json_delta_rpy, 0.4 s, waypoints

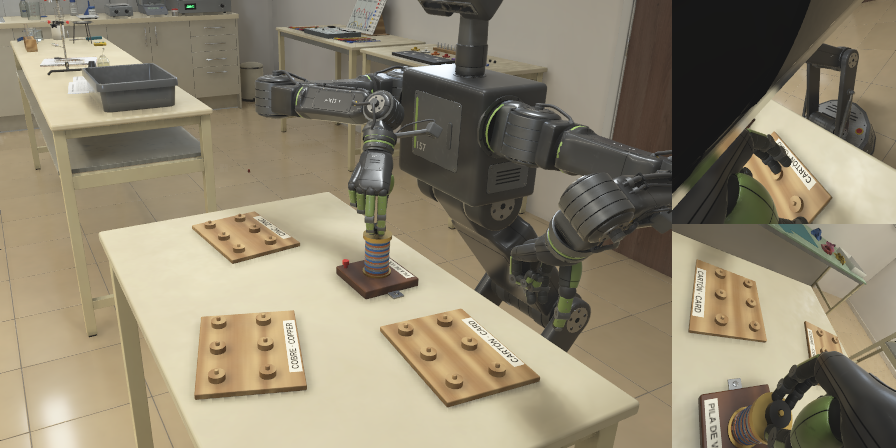R 303 115 119, 0 0 -100, 66 75 0, 22, tips 16 28 124, 24 65 126, 6 65 125, -10 41 57, -22 41 52. L 265 517 136, 0 0 -100, 35 94 0, 55, tips 15 -12 124, 24 -81 125, 7 -82 126, -9 -40 66, -21 -39 59. Base. Camera 908 1089 605, -43 -81 -39, -89 46 0

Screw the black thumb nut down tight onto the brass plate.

{"right": {"position": {"x": 1.3, "y": 1.1, "z": 0.9}, "rotation": {"roll": 0.3, "pitch": 0.2, "yaw": -42.0}, "grip": 0.08, "thumb": {"thumb_x": 0.2, "thumb_y": 11.8, "thumb_z": -3.5}, "index": {"index_x": -1.2, "index_y": -5.3, "index_z": -1.2}, "middle": {"middle_x": -0.1, "middle_y": -3.7, "middle_z": -1.3}, "ring": {"ring_x": -1.0, "ring_y": 1.2, "ring_z": -1.2}, "little": {"little_x": 0.3, "little_y": 0.2, "little_z": -0.5}}, "left": {"position": {"x": 0.3, "y": 0.8, "z": -0.5}, "grip": 0.58, "thumb": {"thumb_x": 0.1, "thumb_y": 0.7, "thumb_z": 0.0}, "middle": {"middle_x": 0.0, "middle_y": -0.4, "middle_z": -0.1}, "ring": {"ring_x": 0.0, "ring_y": 0.0, "ring_z": -0.5}, "little": {"little_x": -0.7, "little_y": 0.0, "little_z": 0.3}}, "base": {"forward": 0.1, "left": -0.1, "turn_left": 0.0}}
